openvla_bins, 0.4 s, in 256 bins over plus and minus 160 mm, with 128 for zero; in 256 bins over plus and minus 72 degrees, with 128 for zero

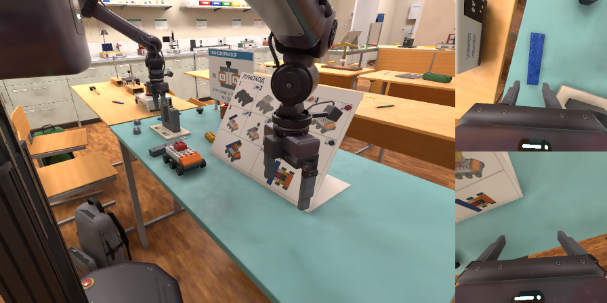R 116 70 513, 2 90 44, 39 40 -83, 110. L -327 -217 1237, 2 90 44, 77 26 -58, 47. Base. Camera 402, -2 -90 -44

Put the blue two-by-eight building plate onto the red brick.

128 128 128 128 128 128 255 131 142 133 128 128 128 108 128 128 128
